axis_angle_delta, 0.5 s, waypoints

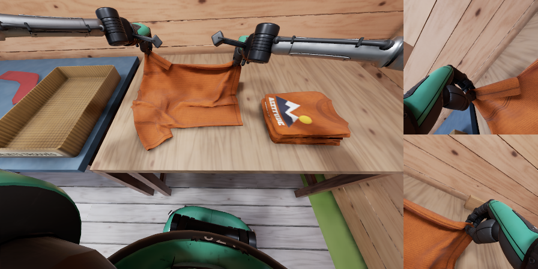R 681 -2 931, 36 16 -92, 93 -2 36, 0, tips 17 46 122, 22 60 126, 4 56 124, -12 53 122, -27 55 109. L 689 356 950, 37 26 -89, -93 2 -38, 0, tips 16 -46 121, 19 -59 125, 4 -56 125, -12 -53 121, -28 -55 109. Base. Head 11 46. Camera 161 16 1218, 53 14 -84, 20 -98 -4

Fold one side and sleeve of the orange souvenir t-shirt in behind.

right position: 5.4 -0.5 -5.0; rotation: 0.34 -0.10 0.93 8.2; thumb: 0.2 2.4 -1.3; index: -0.2 -1.8 -0.8; middle: 0.0 -0.6 -0.3; ring: 0.0 0.1 0.0; little: 0.0 0.0 0.0
left position: 1.6 -1.2 -1.1; rotation: 0.29 -0.02 0.96 7.4; thumb: 0.4 -2.3 -1.2; index: 0.1 1.7 -0.6; middle: 0.0 0.7 -0.3; ring: 0.0 0.0 0.0; little: 0.0 0.0 0.0
base: 0.0 0.0 0.0
